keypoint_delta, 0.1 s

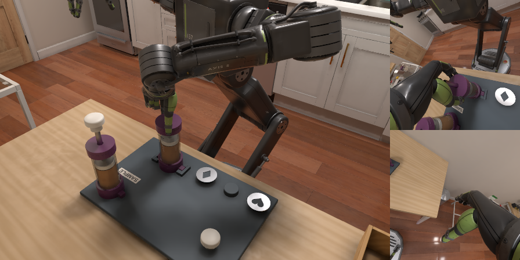R -319 292 1007, 0 100 1, -80 1 -60, 96, tips 15 -12 123, 21 106 124, 4 106 125, -13 107 122, -28 104 102. L -68 446 622, 0 100 0, 13 0 -99, 56, tips 13 -9 124, 24 -80 125, 6 -80 125, -10 -43 56, -22 -42 51. Base. Camera 615, 0 61 79, 100 0 0

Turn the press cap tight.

R500500500500500500500500500 L500502500469500518530500483t502467494i499517497m500516495r500500500l500500500 B500500500
